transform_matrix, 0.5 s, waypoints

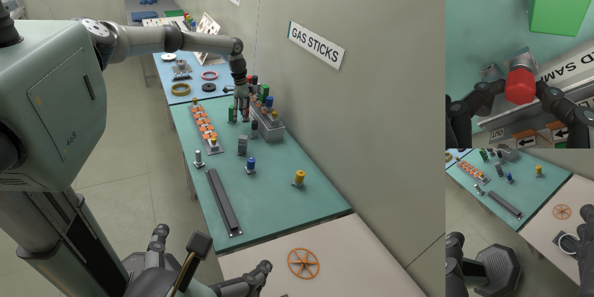R 423 -272 462, 25 77 -58, 91 -39 -13, 126, tips 0 -75 145, 23 74 147, 0 74 147, -23 74 147. L 525 633 106, 21 -9 -97, 35 94 -1, 28, tips 0 24 144, 23 -87 140, 0 -21 146, -23 -88 140. Base. Camera 450 -425 798, -3 75 -67, 100 4 0
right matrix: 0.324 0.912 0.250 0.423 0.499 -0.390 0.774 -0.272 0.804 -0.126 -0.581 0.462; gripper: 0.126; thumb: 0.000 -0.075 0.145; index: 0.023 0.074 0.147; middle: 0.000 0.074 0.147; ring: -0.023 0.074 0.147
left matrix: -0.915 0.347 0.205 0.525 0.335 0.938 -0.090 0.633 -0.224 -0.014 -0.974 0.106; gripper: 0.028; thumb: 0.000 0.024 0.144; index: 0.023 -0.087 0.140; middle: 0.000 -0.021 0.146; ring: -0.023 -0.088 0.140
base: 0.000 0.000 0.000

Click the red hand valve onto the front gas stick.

right matrix: 0.324 0.912 0.251 0.422 0.497 -0.390 0.775 -0.272 0.805 -0.127 -0.580 0.462
left matrix: -0.680 0.718 0.149 0.442 0.698 0.696 -0.168 0.669 -0.224 -0.010 -0.974 0.191; gripper: 0.013; thumb: 0.000 -0.008 0.128; index: 0.023 -0.078 0.145; middle: 0.000 0.024 0.118; ring: -0.023 -0.083 0.143
